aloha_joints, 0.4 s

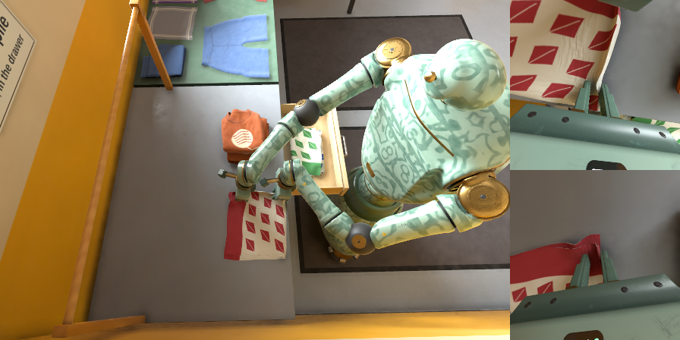R joints 69 -1 -59 41 66 -92 -98, 642 -72 815, 22 -3 -97, -30 -95 -4, 21. L joints 64 4 -77 79 74 -103 85, 504 -35 815, 25 -3 -97, -30 -95 -5, 18. Torso joints 312. Base. Camera 674 317 1896, -10 -40 -91, -96 27 -1
[1.111, 0.067, -1.346, 1.373, 1.286, -1.799, 1.482, 0.16, 1.201, -0.014, -1.027, 0.718, 1.160, -1.600, -1.719, 0.19, 0.312, 0.000, 0.000, 0.000]

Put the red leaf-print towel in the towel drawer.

[1.106, 0.078, -1.343, 1.367, 1.283, -1.786, 1.468, 0.08, 1.214, -0.047, -1.029, 0.654, 1.154, -1.573, -1.745, 0.09, 0.311, 0.000, 0.000, 0.000]
